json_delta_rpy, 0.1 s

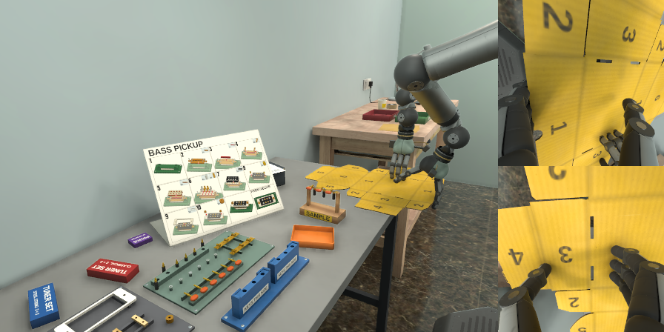R 474 -131 19, 1 1 -100, 0 100 1, 91, tips 0 -56 145, 23 53 146, 0 53 146, -23 53 146. L 380 47 16, 43 0 -90, 90 0 43, 126, tips 0 76 145, 23 -76 146, 0 -77 145, -23 -77 145. Base. Camera 180 1352 516, 56 -77 -31, -81 -58 -4

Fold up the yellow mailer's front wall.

{"right": {"position": {"x": 0.3, "y": 0.3, "z": -0.1}, "grip": 0.75, "middle": {"middle_x": 0.0, "middle_y": 1.0, "middle_z": -0.1}}, "left": {"position": {"x": 2.9, "y": 0.5, "z": 10.6}}}
